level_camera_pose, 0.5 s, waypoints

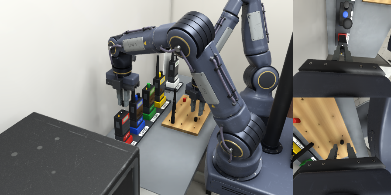R 222 694 1034, 0 100 0, 69 0 -73, 30. L -82 563 893, -1 100 0, 90 1 -44, 13. Base. Camera 763, 0 52 86, 100 -1 0
R556673508500600500569500427030 L480641473499600500590501456013 B500500500

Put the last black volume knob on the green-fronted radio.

R556676508500600500568500427030 L480641473500600500590500456000
